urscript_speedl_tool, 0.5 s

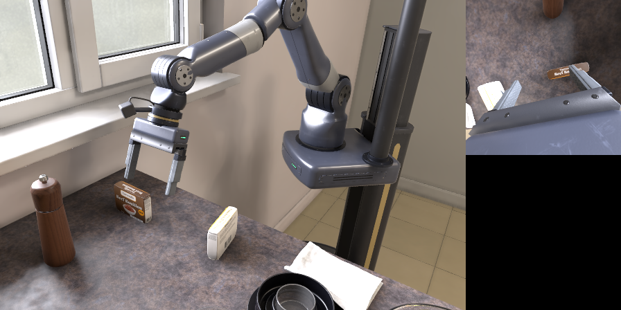R -154 413 685, -20 92 -33, -85 0 53, 101. Camera 518, 2 45 89, 100 -4 0

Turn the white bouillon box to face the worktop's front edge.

speedl(in_tool([-0.037, -0.252, -0.003, 0.04, -0.61, -0.18]), a=5)
rq_move(149)
